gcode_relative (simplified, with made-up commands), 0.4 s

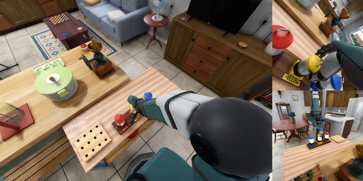R 180 474 133, 13 1 -99, 10 99 3, 61, tips 15 9 124, 24 85 125, 6 84 125. Base. Head 50 57. Camera -15 227 805, 35 42 -84, 77 -64 0

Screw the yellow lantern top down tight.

G91 G1 X-1.6 Y-1.6 Z-0.6 A-1.7 B-24.2 C26.4 S35.9
M100 (thumb) 0.3 13.2 0.2
M100 (index) 0.1 -11.5 0.0
M100 (middle) 0.0 -12.8 0.0
